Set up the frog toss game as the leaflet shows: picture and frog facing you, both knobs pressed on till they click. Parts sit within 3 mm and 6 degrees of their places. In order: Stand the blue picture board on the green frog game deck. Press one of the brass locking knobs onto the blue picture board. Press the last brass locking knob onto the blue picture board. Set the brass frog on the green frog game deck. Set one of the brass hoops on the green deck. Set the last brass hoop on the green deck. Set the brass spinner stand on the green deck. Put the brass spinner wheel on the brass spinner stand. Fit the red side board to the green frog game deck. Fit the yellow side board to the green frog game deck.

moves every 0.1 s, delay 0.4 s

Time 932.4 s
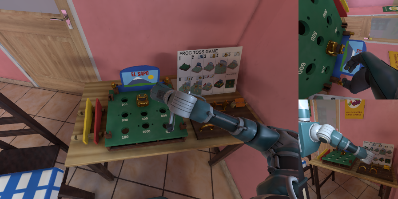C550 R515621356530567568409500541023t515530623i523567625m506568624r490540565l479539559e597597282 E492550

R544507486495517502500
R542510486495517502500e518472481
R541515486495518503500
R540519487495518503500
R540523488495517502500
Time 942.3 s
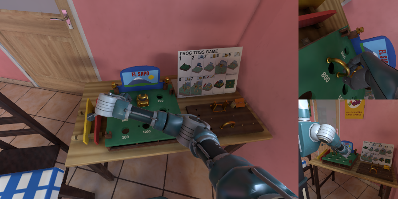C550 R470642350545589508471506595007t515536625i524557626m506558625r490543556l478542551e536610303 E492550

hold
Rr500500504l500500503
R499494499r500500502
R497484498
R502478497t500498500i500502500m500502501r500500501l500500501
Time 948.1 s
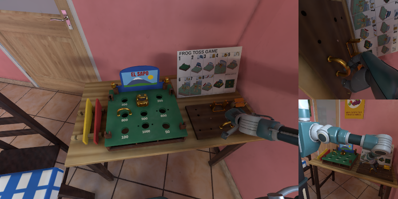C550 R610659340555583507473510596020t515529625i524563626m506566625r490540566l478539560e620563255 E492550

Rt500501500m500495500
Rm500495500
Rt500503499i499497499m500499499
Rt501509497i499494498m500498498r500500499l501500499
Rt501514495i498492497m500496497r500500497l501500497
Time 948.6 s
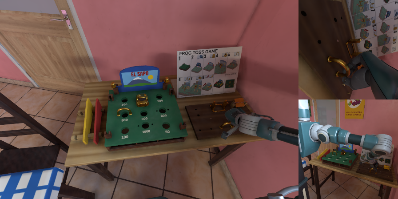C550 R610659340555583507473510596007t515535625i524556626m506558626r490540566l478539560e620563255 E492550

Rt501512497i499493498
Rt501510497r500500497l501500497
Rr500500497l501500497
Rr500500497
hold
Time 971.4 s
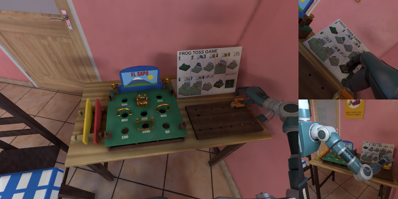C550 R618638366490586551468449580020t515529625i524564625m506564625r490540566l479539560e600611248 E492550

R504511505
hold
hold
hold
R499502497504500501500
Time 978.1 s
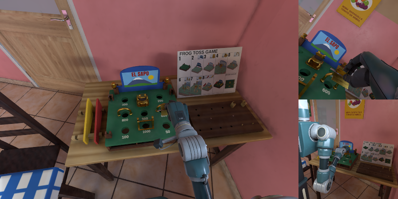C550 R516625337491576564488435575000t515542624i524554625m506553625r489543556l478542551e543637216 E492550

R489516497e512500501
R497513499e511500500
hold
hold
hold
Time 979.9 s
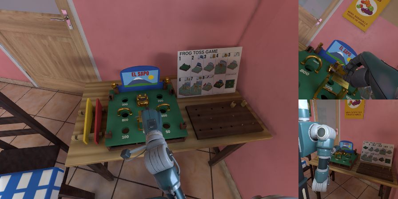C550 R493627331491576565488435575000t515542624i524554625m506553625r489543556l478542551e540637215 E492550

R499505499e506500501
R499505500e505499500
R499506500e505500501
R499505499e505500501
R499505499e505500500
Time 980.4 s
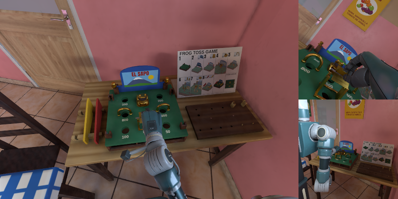C550 R493629330492576565488435575000t515542624i524554625m506553625r489543556l478542551e544637216 E492550

R499505499e504499500
R499505499e504499500
R499505499e504500500
R499506499e504500500
R499505500e504500501
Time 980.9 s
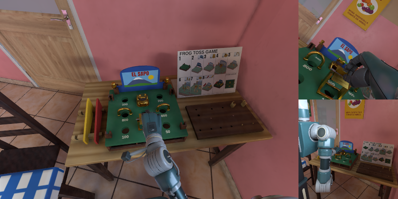C550 R493632330492576565488435575000t515542624i524554625m506553625r489543556l478542551e546637217 E492550

R499505499e504499501
R499503499e503500500
Re502500500
hold
hold
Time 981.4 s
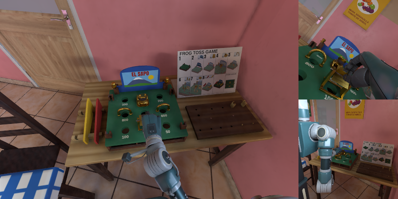C550 R493635330492576565488435575000t515542624i524554625m506553625r489543556l478542551e548637217 E492550

R500500499t502512496i498494498
Rt501505498i499497499m500497498
Rt500499500i500501500m500501500
Rt500499500
Rt500499500i500502500m500502500
Rt500498500i500502500m500502500
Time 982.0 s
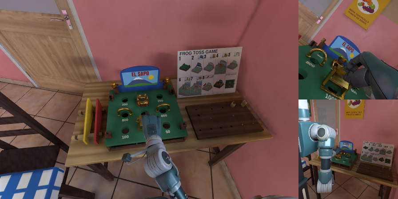C550 R493636330492576565488435575000t515542624i524554625m506553625r489543556l478542551e549637217 E492550

R499500500t500495500i500504500m500505500
Rt500492500i500507500m500507500r500499502l500499501
Ri500505500r500498506l501498505
Rr500499504l501499504
R499499499r501497504l500499503
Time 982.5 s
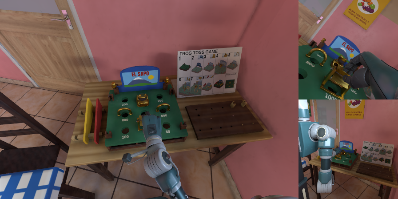C550 R493636330492576565488435575002t515539624i524556625m506556626r489543556l478542551e549637217 E492550

R498492495t500494500i500506500m500506500r501498504l501498503e507500503
R497484489500499499500t500493500e515500508
R490487487501495496500t500495500i500505500r500500502l501500502e522500515
R481496488501490492500r499501501e519500519
R474502490500487489500r499501501l500501501e513501520
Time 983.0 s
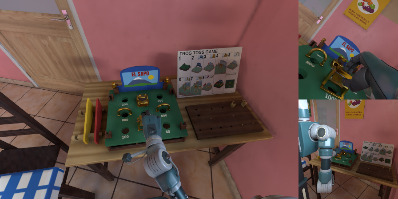C550 R493636330492576565488435575016t515531624i524562625m506563626r490541561l478540555e549637217 E492550

R471504491500486489500r500501501l500500501e509501522
R471505494501485489500r500500501l500500501
R471504498501485488500r500500501
R471504502500485488500
R471504505500485489500
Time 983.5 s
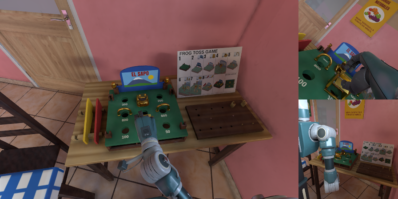C550 R486632325492576564472436572029t515525624i524569625m506569626r490540565l479539558e557637225 E492550

R471504508500486489500
R472504509500486489500
R471503510501485489500
R472504511501485489500
R471503512500485489500
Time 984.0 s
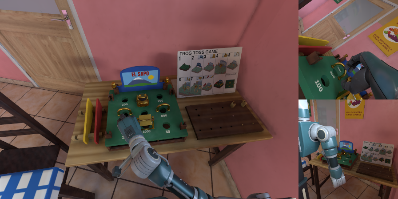C550 R470634324491577563441445559029t515525624i524569625m506569626r490540566l479539559e558638242 E492550

R471503513500485489500
R471503513500485489500
R472503513500486489500
R472503513501486489500
R471503513501485489500e484473544
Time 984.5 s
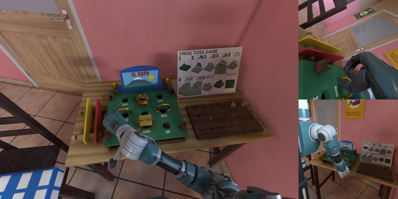C550 R455637330491578562417460538029t515525624i524569625m506569626r490540566l479539559e554634266 E492550

R471502513500485489500e483469545
R472503514500485489500
R471504513500485489500
R472505513500486489500
R480511510500490492500
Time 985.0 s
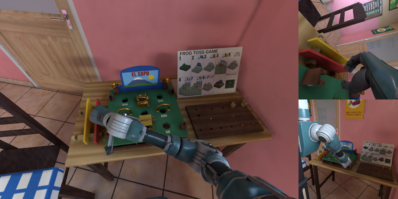C550 R440639337491579560403479513029t515525624i524569625m506569626r490540566l479539559e546624288 E492550

R490517507500495496500
R496514503
hold
hold
R500500499
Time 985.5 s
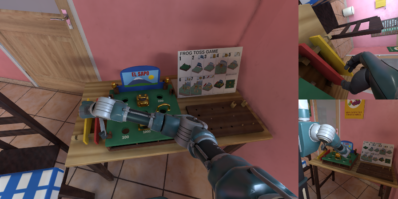C550 R426643345492581559401499488029t515525624i524569625m506569626r490540566l479539559e534610303 E492550

hold
R500506500
R500514501501499500500
R499518501
R499518502
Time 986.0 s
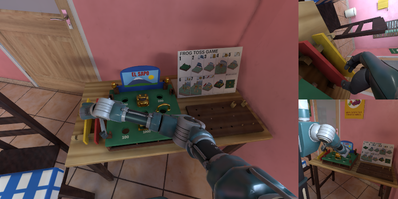C550 R425646346492581558401500487029t515525624i524569625m506569626r490540566l479539559e532610303 E492550

R499517502
R499515502
R499509501
R500503500
hold
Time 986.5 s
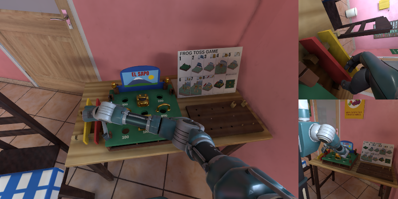C550 R425654347492580559401500486029t515525624i524569625m506569626r490540566l479539559e532612302 E492550

Rt500502500i500499500m500498500
Rt500505500i500496500m500494500
Rt500505500
Rt500505500i500496500m500494500
Rt500504500i500496500m500494500
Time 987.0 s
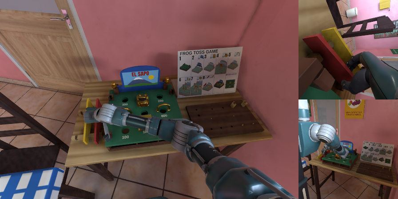C550 R425658348492580559401500486029t515525624i524569625m506569626r490540566l479539559e531613301 E492550

Rt500504500i500496500m500494500
Rt500504500i500496500m500494499
Rt500504500i500496500m500494499
Rt499500500i500496500m500499500
Ri500495500
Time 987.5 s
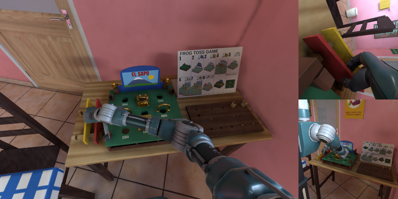C550 R425658348492580559401500486014t515532624i524563625m506559626r490540566l479539559e531613301 E492550

Ri500495500
Ri500495500
Rt501509498i499498499m500496498r500500499
Rt502518494i498495497m499492496r500500497l500501498
Rt503524491i497491496m499490495l501500497
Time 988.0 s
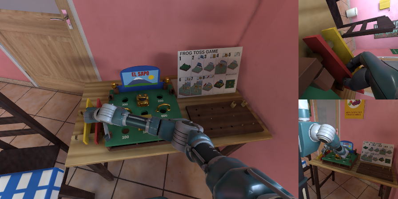C550 R425658348492580559401500486009t515533625i524556626m506556626r490540566l479539559e531613301 E492550

Rt502522492i498490496r500500497l501501497
Rm499489495r500500497l501501498
Rr500500497l500500498
Rr500500497l500500498
hold
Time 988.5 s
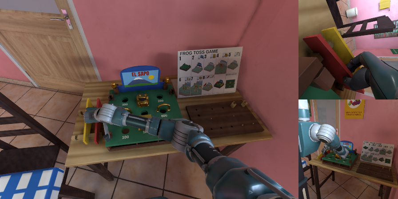C550 R425658348492580559401500486005t515536624i523556625m506555625r490540563l479539557e531613301 E492550

Rr500501497l500501498
hold
R500499498
Rr500501499l500501498
hold
R499500499
Rt502520492r499501499
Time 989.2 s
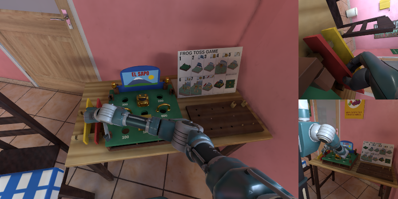C550 R425658348492580559401500486005t515536624i524556625m505555625r490541558l478541553e531613301 E492550

R500495499
R500485499
R500476499
R501473499
R504470499499500500500
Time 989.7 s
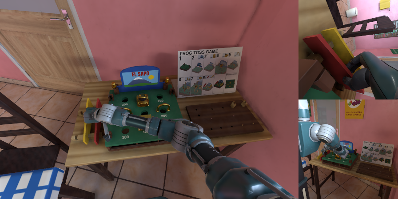C550 R425658347492580559401500486005t515536624i524556625m505555625r490542556l478542551e531613300 E492550

R509463500498500500500
R516458501498500500500
R523455502497500500500
R530457502496500499500
R534463503496500499500i497489495r500501499
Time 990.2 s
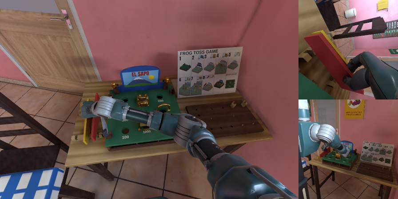C550 R426644347491581558401500486005t515536624i524556625m505555625r490542556l478542551e533609304 E492550

R530475503
R518497502
R507512500499501499500
R501510499
hold
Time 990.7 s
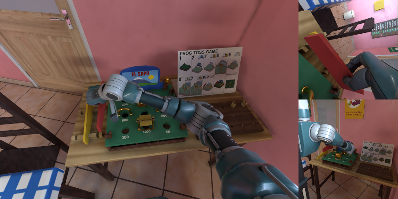C550 R441622349492584554401499486005t515535624i523555625m505555625r490543556l478542551e544600310 E492550

hold
hold
R499501497501499500500
R499502495502497499500
R499503494503497499500
R499503496503498499500
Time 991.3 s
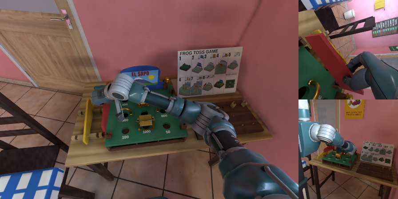C550 R445625350493585553401500486005t515535624i523555625m505555625r490543556l478542551e549601309 E492550

R499504498t501520493
R499505499500500500500
R499505499
R499505498
R499505498
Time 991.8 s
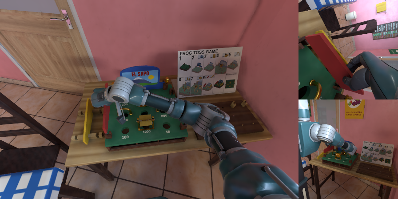C550 R444626348492583556402502483005t515535624i523555625m505555625r490543556l478542551e549601309 E492550

R499505499
R499505499
R499503501
R499501503
R499500503
